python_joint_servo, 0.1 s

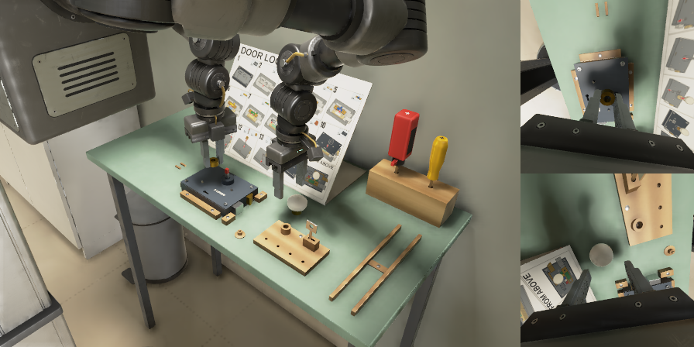R joints 74 19 -116 92 -59 -16 77, 455 -160 69, 0 0 -100, -100 7 0, 61. L joints 72 2 -112 94 -69 -19 73, 393 27 89, 0 1 -100, 94 -34 -1, 23. Torso joints 923. Base. Camera -173 -649 659, 60 56 -57, 68 -74 0
right.servo_j([1.297, 0.330, -2.030, 1.614, -1.032, -0.281, 1.338])
right.gripper.move(0.061)
left.servo_j([1.256, 0.028, -1.951, 1.642, -1.210, -0.338, 1.269])
left.gripper.move(0.023)
torso.move(0.923)
base.move(0.000, 0.000, 0.000)

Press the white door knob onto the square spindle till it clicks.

right.servo_j([1.293, 0.365, -2.037, 1.598, -1.011, -0.273, 1.296])
left.servo_j([1.260, -0.032, -1.944, 1.551, -1.205, -0.304, 1.241])
left.gripper.move(0.001)
